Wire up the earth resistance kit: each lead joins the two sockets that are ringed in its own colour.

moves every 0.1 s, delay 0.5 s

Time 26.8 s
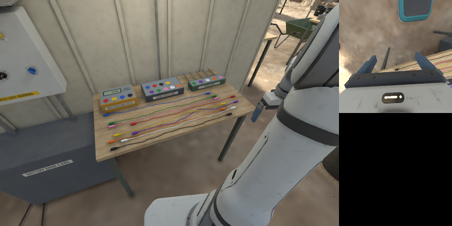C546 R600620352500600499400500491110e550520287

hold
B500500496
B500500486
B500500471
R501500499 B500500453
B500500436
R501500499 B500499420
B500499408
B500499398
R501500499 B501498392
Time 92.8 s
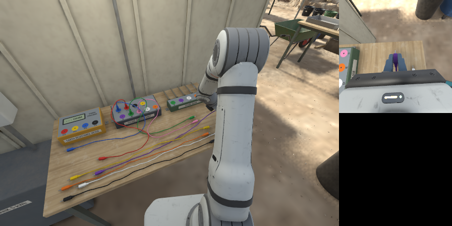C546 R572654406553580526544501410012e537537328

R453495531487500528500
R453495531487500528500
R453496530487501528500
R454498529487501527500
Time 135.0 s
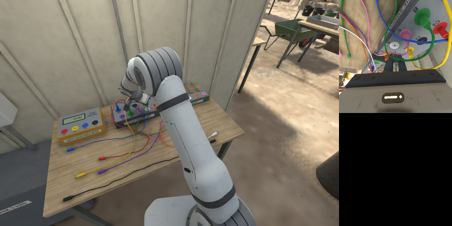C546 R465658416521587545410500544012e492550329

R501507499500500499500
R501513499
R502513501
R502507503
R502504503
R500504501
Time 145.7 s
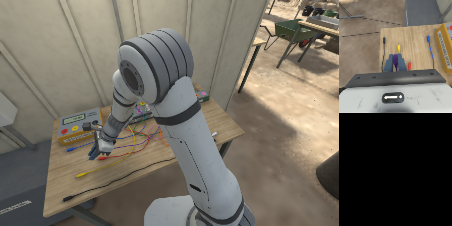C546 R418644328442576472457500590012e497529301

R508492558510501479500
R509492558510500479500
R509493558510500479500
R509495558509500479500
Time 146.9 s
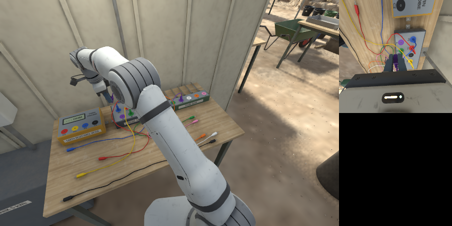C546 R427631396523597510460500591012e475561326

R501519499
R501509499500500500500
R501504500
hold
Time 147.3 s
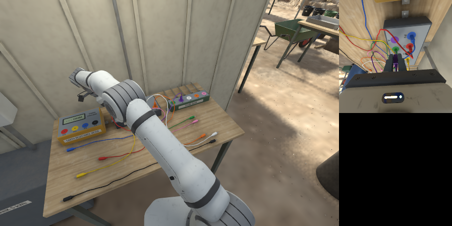C546 R428651401544588519460500592012e467576329

hold
hold
R500506499
R500511500500500499500
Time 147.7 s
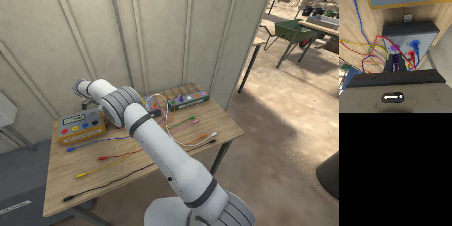C546 R428659401545587520460500592012e466578329

R502511501
R503506502
R503503501
R501504500
R500505499
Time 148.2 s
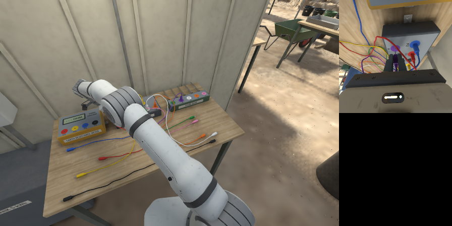C546 R428660401545587520460500592012e465580330

R500505499
R500504499
hold
hold
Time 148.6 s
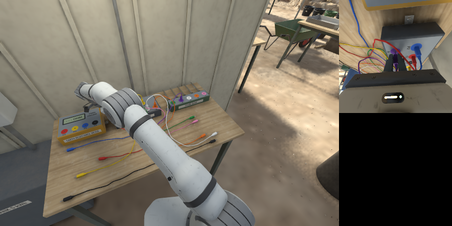C546 R429663401546586520460500592012e465580330

hold
R500505499
R500509499
R500512499
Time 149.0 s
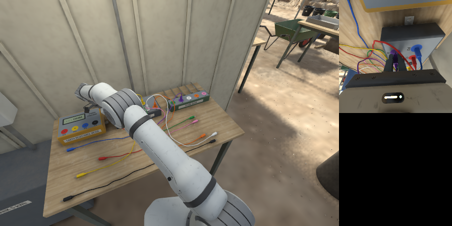C546 R429664401546586520460500592012e465581330

R500514499
R500515499
R500515499
R500516499
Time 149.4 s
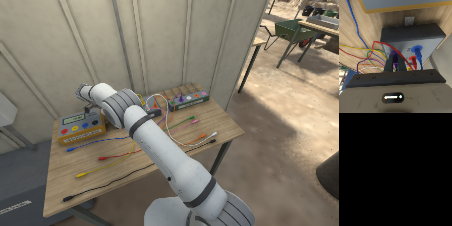C546 R428665402546586521460500592012e464582330

R500515499
R500511499
R500506499
R500502499
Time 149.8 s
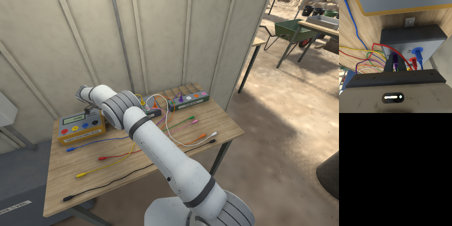C546 R428666402547586521460499591012e464583331

R500499499
hold
hold
R500499499500500501512
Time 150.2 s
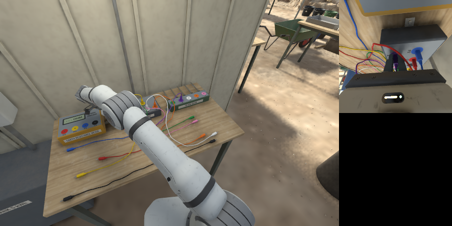C546 R428666402547586521460500591012e464583330

hold
hold
hold
hold
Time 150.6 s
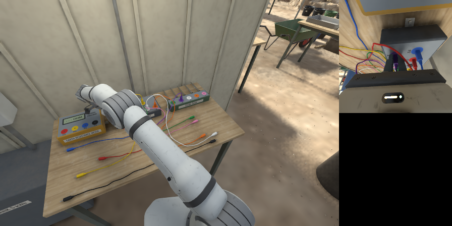C546 R429666401546586520460500591012e465582330

hold
R500497500
R498492499
R495481498
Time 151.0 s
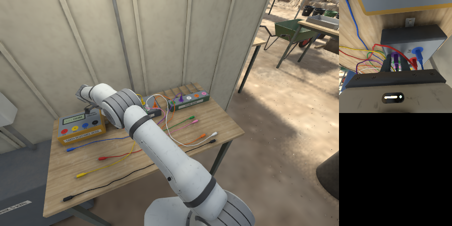C546 R428666401546587520460500591024e465581330

R492467496
R490455495497497498500
R488447494492492496500
R491446491487486494500
R499446489483481493500
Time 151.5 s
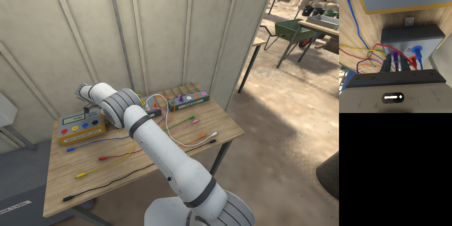C546 R428662401546587520460500591024e465580329

R514452485481479492500
R531463483480478491500
R545477482480478491500
R552490481480479491500
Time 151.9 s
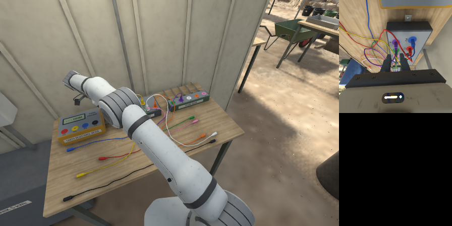C547 R423642398548586517450511586024e464578327

R555499482480479491500
R555503483480478491500
R556504484480478491500
R556504484480479491500
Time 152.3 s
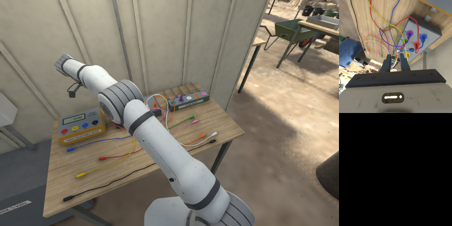C546 R434626392554584509430539560024e470565324

R555504485480479491500
R555504485480478491500
R556504485481478491500
R556503485481478491500
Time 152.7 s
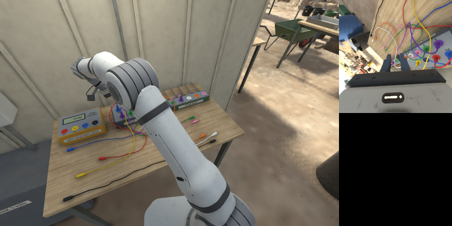C546 R457626384562578503423560522024e481549320

R555503485480478491500
R555504486480478491500
R555504486480479491500
R555503486481479491500
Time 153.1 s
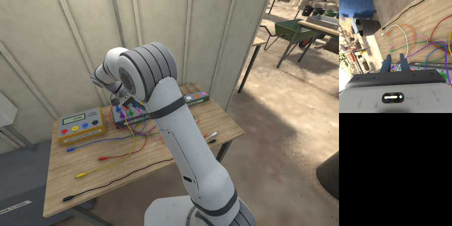C546 R480628378571570503431570480024e491540315

R554504486481478491500
R554506486480478491500
R552512487480478491500
R549520489480479491500
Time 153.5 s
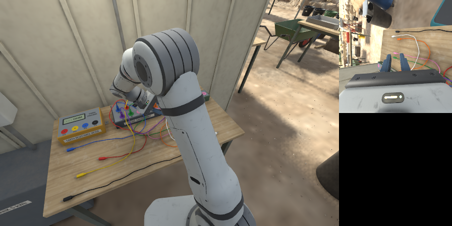C546 R503629372578562507453566441024e500533311

R541531491481479491500
R531541494481478491500
R520549498480478491500
R511554501480478492500
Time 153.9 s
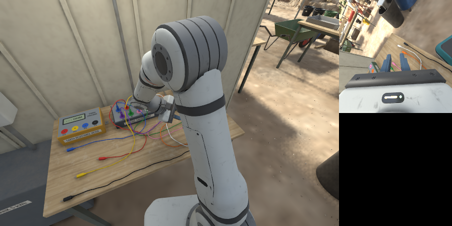C546 R526632366582555515483549414024e508528307

R505553502483481493500
R503549502487486494500
R502538501492491497500
R501524501496496499500
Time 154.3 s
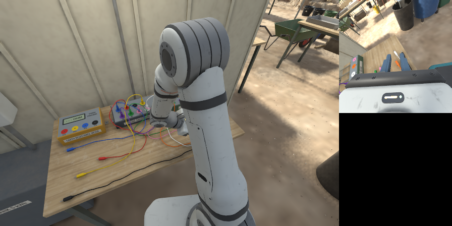C546 R540648363582551526517522404024e508533316

R500511500
R500504500
R500501500
hold
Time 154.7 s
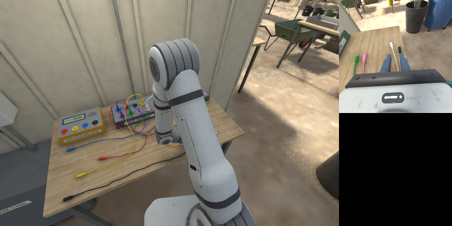C547 R541668364580550534538501408024e501547331

hold
R508501501
R518504503
R531507505
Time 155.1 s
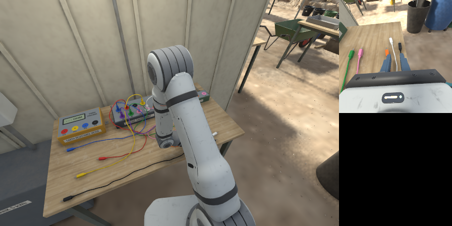C546 R541671364580550534539500408024e500550333

R537509506
R536510505
R529511504501499500500
R519513503
R511514502
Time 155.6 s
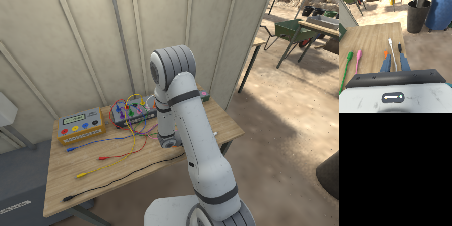C546 R546672365580550534539500408024e505551337

R505512502
R502508501
hold
R500501500
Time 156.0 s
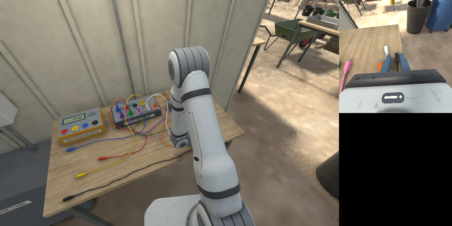C546 R560677367579550535540500408024e515556344

hold
hold
R500501500500500500476
hold
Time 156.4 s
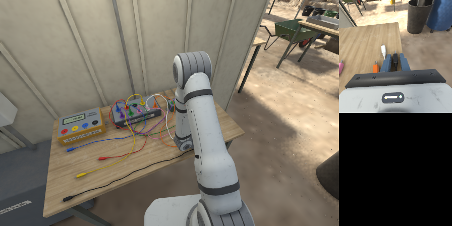C546 R562681368580550535540500408024e515559347

hold
R500501501500500501500
hold
hold
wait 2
